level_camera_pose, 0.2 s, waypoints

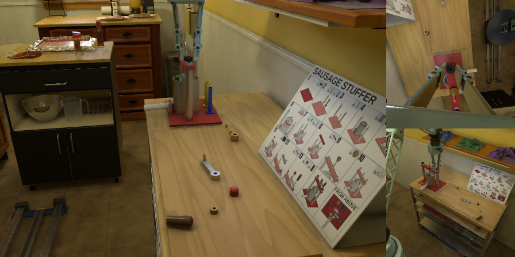R -16 252 1180, 0 100 0, -99 0 14, 30. Base. Camera 1378, 0 41 91, 100 1 0
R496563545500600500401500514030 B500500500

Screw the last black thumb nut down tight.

R496563545500600500412500548000 B500500499
